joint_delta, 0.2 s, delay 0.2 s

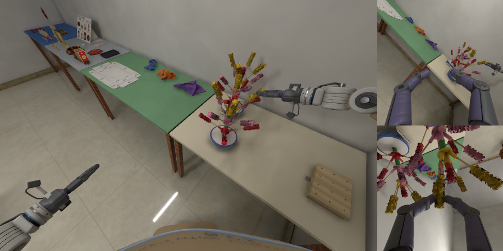R joints 48 65 -48 83 -31 16 -8, 569 -369 394, 73 56 -39, -48 83 29, 15, tips 0 -16 145, 0 15 145. L joints -33 25 23 110 -40 16 157, 347 312 273, 83 -53 -16, -28 -65 70, 41, tips 0 29 146, 0 -29 147. Torso joints 637. Base. Head -6 49. Camera 92 -9 764, 66 -7 -75, -10 -99 0

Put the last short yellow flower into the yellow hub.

R498497500500502498499486t500508497i500489496 L500500500500500500500499i500500500 B500500500 E500500
